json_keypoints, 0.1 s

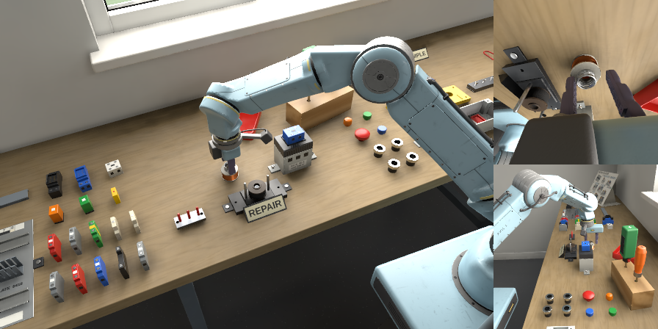R 495 445 42, -1 0 -100, 100 6 -1, 41. Base. Camera -157 584 727, 68 -19 -71, -32 -95 -6
{"arm": {"points": [495.3, 445.2, 162.3, 463.9, 443.4, 42.5, 525.2, 447.1, 42.1]}, "base": [0.0, 0.0, 0.000]}

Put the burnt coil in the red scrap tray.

{"arm": {"points": [492.2, 444.9, 180.3, 460.8, 443.1, 60.5, 522.0, 446.8, 60.1]}, "base": [0.1, 0.0, 0.000]}
